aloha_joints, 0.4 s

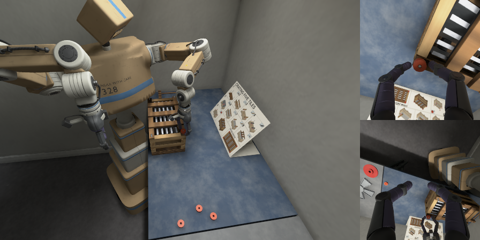R joints 134 20 -111 94 -84 39 -8, 389 -204 349, 0 0 -100, -97 23 0, 33, tips 0 -25 146, 0 24 146. L joints 108 18 -111 97 -72 15 164, 399 171 174, -1 0 -100, -100 7 1, 36, tips 0 27 146, 0 -26 147. Torso joints 541. Base. Camera 862 -246 821, -56 48 -68, 63 77 2
[1.891, 0.311, -1.945, 1.690, -1.259, 0.264, 2.869, 0.29, 0.000, 0.027, 0.146, 0.000, -0.026, 0.147, 2.334, 0.355, -1.937, 1.641, -1.459, 0.687, -0.142, 0.26, 0.000, -0.025, 0.146, 0.000, 0.024, 0.146, 0.541, 0.000, 0.000, 0.000]

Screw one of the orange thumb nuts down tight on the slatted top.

[1.891, 0.312, -1.945, 1.692, -1.259, 0.263, 2.866, 0.19, 0.000, 0.021, 0.146, 0.000, -0.020, 0.147, 2.334, 0.355, -1.937, 1.641, -1.459, 0.687, -0.141, 0.26, 0.000, -0.026, 0.146, 0.000, 0.024, 0.146, 0.541, 0.000, 0.000, 0.000]
